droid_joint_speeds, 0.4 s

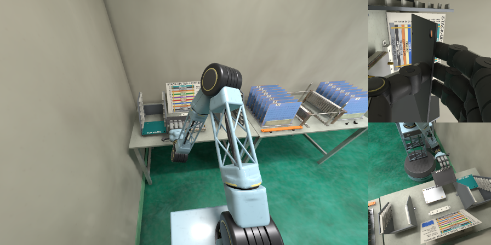R joints 2 51 27 134 15 -95 -19, 732 178 203, 100 2 -4, 4 0 100, 0, tips 0 -10 173, 30 10 178, 0 10 177, -30 9 178. Torso joints 499. Base. Head -6 43. Camera 22 194 876, 73 -8 -68, -11 -99 0

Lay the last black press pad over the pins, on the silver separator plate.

[0.17, 0.31, -0.32, -0.25, -0.50, -0.14, 0.15, 1.00, 0.000, -0.002, 0.002, 0.000, 0.000, 0.000, 0.000, 0.000, 0.000, 0.000, 0.000, 0.000, 0.001, 0.000, 0.000, 0.000, 0.00, 0.00]
